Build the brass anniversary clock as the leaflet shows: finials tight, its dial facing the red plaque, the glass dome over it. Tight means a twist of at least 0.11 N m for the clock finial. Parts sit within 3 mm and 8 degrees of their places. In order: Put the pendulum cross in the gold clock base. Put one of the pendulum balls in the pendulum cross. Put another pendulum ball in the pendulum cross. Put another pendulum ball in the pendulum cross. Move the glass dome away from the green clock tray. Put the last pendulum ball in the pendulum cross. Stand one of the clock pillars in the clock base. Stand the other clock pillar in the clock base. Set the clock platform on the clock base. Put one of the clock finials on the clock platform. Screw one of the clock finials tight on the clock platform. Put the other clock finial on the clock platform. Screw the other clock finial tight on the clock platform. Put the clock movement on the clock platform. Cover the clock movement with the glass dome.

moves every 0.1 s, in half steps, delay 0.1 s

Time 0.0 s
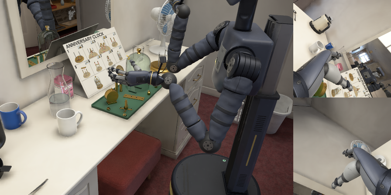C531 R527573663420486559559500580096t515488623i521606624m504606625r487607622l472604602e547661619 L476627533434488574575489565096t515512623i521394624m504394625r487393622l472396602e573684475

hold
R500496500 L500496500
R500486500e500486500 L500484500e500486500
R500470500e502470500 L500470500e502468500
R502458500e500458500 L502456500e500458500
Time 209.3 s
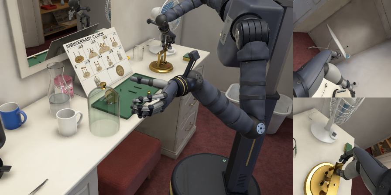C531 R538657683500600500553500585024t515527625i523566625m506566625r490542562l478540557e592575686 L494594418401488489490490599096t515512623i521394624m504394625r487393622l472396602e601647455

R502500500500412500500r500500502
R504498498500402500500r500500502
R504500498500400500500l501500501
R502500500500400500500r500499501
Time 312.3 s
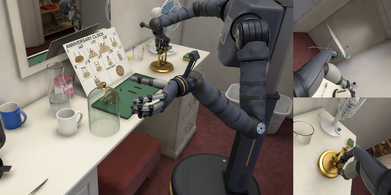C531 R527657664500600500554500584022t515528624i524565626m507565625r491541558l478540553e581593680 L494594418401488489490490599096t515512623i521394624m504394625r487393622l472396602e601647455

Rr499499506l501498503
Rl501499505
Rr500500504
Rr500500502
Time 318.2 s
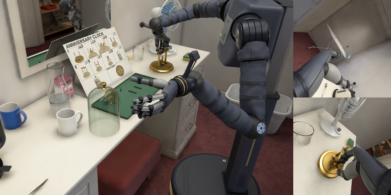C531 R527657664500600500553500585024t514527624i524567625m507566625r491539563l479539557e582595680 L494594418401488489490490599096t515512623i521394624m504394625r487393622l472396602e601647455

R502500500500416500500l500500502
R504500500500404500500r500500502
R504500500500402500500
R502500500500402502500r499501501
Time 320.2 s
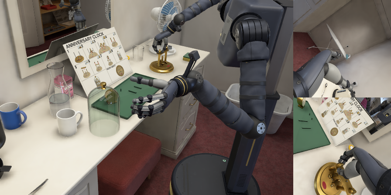C531 R528657664500600500400500493014t515532624i524562625m507561625r490540566l478539560e618568686 L494594418401488489490490599096t515512623i521394624m504394625r487393622l472396602e601647455

Rt500504500i500497500m500495500
R500500500500502500500t501502499m500499499
R502500500500522500500t501507498i499497499m499497498r500500499l500500499
R502502498500544500500t501512496i498494498m499495497r500500497l501500497
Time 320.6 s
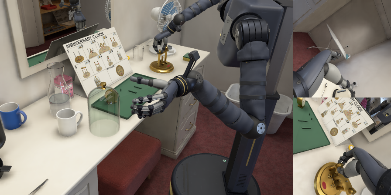C531 R528657664500600500400500495010t515534625i524560626m507559626r490540566l478539560e618568686 L494594418401488489490490599096t515512623i521394624m504394625r487393622l472396602e601647455

R500500498500556500500t502513496i498493497m499493497
R500500500500568500500t502512496i499492497m500493497r500500497
R500500500500584500500r500500497l501500498
R498498500500594500500l501500498
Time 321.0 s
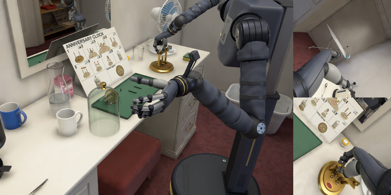C531 R528657664500600500408500540008t515536624i524559625m506558625r490540562l479540557e614573687 L494594418401488489490490599096t515512623i521394624m504394625r487393622l472396602e601647455

R498500500500598500500i498493498r500500497l500500498
R498500500500598500500i498494498r500501497l500500498
R498500500500598498500
R498500500500600498500r500501497l500501498
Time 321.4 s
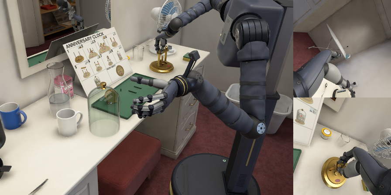C531 R528657664499600499458500591008t515535624i524558625m506557625r490540559l479540554e599586686 L494594418401488489490490599096t515512623i521394624m504394625r487393622l472396602e601647455

R498500500500600498500
R498500500500598498500e432544476
R498500500500598498500m500495498r500501499l500501499e436528476
R498498502500578498500t501507498i499497499m500498499e451508484
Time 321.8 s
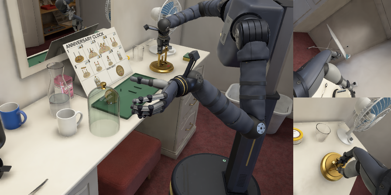C531 R527657664499600500530500595008t515535624i524558625m506557625r490541557l478541552e585595681 L494594418401488489490490599096t515512623i521394624m504394625r487393622l472396602e601647455

R500498502498538498500t500499500i500500501m500499500r500500501l500500501
R500498502498510500500t500498500i500502500m500501500r500499501l500499501
Rt501498500i500503500m500503500
Rt501497500i500504500m500504500
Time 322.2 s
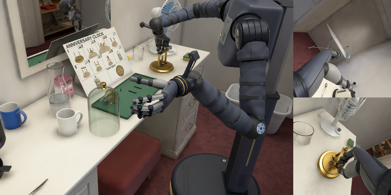C531 R527657664500600500554500584013t514532624i524560625m506559625r490541558l478540553e582595680 L494594418401488489490490599096t515512623i521394624m504394625r487393622l472396602e601647455

Rt501495500i500506500m500507500r500500502l501500501
Rt501495500r500498503l501498503
Rt500497500r500499506
Rl501498503
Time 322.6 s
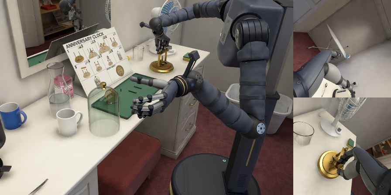C531 R527657664500600500554500584023t515527624i524565625m506565625r490540560l479539555e582595680 L494594418401488489490490599096t515512623i521394624m504394625r487393622l472396602e601647455

Rl500500502
R500502498500478500500r500500502
R500502498500440500500r500500502l500500502
R502500500500412500500
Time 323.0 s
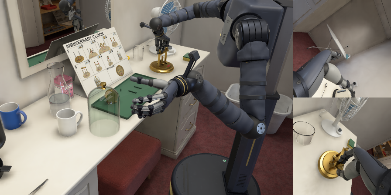C531 R527658664500600500535500594024t515527624i524566625m506566625r490539565l478538557e584594681 L494594418401488489490490599096t515512623i521394624m504394625r487393622l472396602e601647455

R504498500500402500500r500501501l501500502
R504498500500402500500
R502500500500402500500l500501501
R500500500500402502500
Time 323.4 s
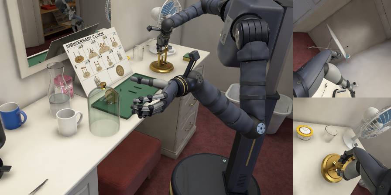C531 R528657664501600500472500596024t515527624i524566625m506566625r490540566l479538559e599585686 L494594418401488489490490599096t515512623i521394624m504394625r487393622l472396602e601647455

R502500500498402502500
R502498500498402500500
R502498500498402500500
R502500502498410502500
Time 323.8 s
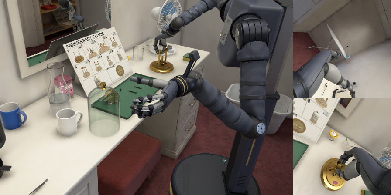C531 R528657664502600500415501553024t515527624i524566625m506566625r490540566l479539560e614573687 L494594418401488489490490599096t515512623i521394624m504394625r487393622l472396602e601647455

R500500502498428502500
R500498502498440502500
R498498502498448502500
R498498504500468502500e496486498
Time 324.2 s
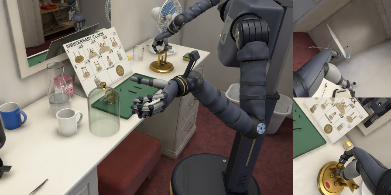C531 R528657664501600500400501502024t515527624i524566625m506566625r490540566l479539560e618568686 L494594418401488489490490599096t515512623i521394624m504394625r487393622l472396602e601647455

hold
hold
Rt500506500i500495500m500495500
hold
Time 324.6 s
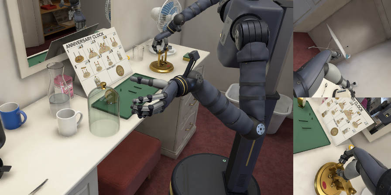C531 R528657664500600500400500493024t515527624i524566625m506566625r490540566l479539560e617567686 L494594418401488489490490599096t515512623i521394624m504394625r487393622l472396602e601647454

Ri500495500m500495500
Rt500505500i500494500m500495500
Rt500505500m500495500
Rt500505500i500499500m500495500
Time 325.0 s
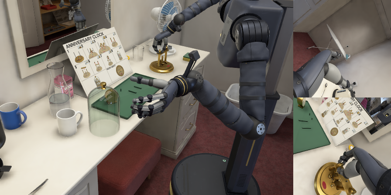C531 R528657664500600500400500493011t515533625i524559626m506559626r490540566l479539560e617567686 L494594418401488489490490599096t515512623i521394624m504394625r487393622l472396602e601647454

Rt501504499i499497499m500499499
Rt501509497i498495498m500497498r500500498l500500498
Rr500500497l501500497
Rt501508497m499496498
Rr500500497l501501497
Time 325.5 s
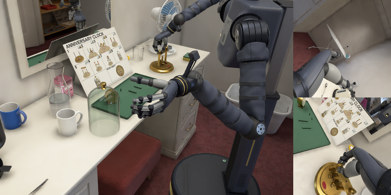C531 R528657664500600500400500493010t515535624i523559626m506559625r490540563l479539557e617567686 L494594418401488489490490599096t515512623i521394624m504394625r487393622l472396602e601647454

Rr500500497
Rl500500498
R500500500500506500500r500500497l500500498
R502500500500526500500
R502500498500546500500t501509497i499494498r500501497l500501498
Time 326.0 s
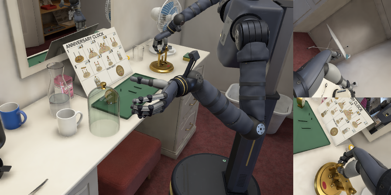C531 R528657664500600500400500497009t514535624i523559626m506559625r491540560l479540554e617568686 L494594418401488489490490599096t515512623i521394624m504394625r487393622l472396602e601647454

R500500498500556500500
R500500500500570500500t502508498l500501498
R498500500500588500500t503509497m500495498r499501499
R498500500500596500500t503510497i499493498r499501499l500501499
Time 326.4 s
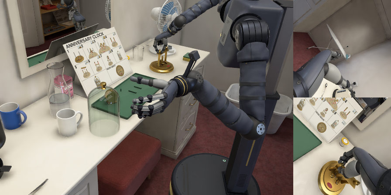C531 R528657664500600500414500551008t513535624i524559626m506558625r490541557l479541552e613574687 L494594418401488489490490599096t515512623i521394624m504394625r487393622l472396602e601647454

R498500500500598500500t503511497l500501499e434562498
R498500500500600500500r500501499
R498500500500600498500
R498500500500598498500e421556481
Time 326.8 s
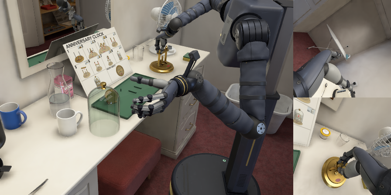C531 R528657664499600499462500593008t513535624i524558625m506557625r490542556l478542551e599587685 L494594418401488489490490599096t515512623i521394624m504394625r487393622l472396602e601647455

R498500500500598498500
R498500502500598498500
R500500502500598498500i499495498m500497498r500501500e438526477
R500498500500570498500t502505498i499498499m500499499e455504486
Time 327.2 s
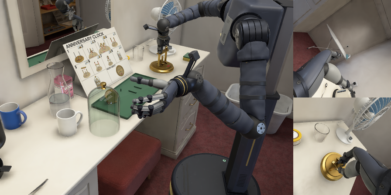C531 R527657664499600500533500594008t513535624i524557625m506557625r490542556l478542551e584595681 L494594418401488489490490599096t515512623i521394624m504394625r487393622l472396602e601647455

R500498500500530498500t500499500i500501500m500501500r500499500
Rt500498500i500502500m500501500r500499500
R500498502498502500500t500497500i500503500m500503500
R500500500t501497500i500504500m500504500
